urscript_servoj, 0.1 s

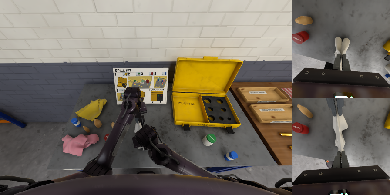R joints 4 18 -61 118 23 -96 23, 324 10 169, 21 5 -98, 30 -96 2, 2. L joints 12 -8 -21 90 15 -114 -154, 447 48 170, -20 -8 -98, 31 -95 2, 5. Torso joints 942. Base. Head 0 52. Camera 130 -1 797, 62 0 -78, 0 -100 0
servoj([0.0694, 0.3098, -1.0656, 2.0546, 0.4048, -1.6821, 0.3936]) # right
rq_move(250) # right
servoj([0.2131, -0.1340, -0.3692, 1.5743, 0.2585, -1.9860, -2.6858]) # left
rq_move(244) # left
set_torso([0.942])
set_base([0.000, 0.000, 0.0000])
set_head([-0.0003, 0.8990])

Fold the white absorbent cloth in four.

servoj([0.0162, 0.2934, -0.9790, 2.0681, 0.3590, -1.6748, 0.2414]) # right
rq_move(255) # right
servoj([0.1921, -0.1391, -0.3305, 1.6045, 0.2525, -1.9732, -2.6045]) # left
rq_move(240) # left
set_base([0.000, 0.000, 0.0003])
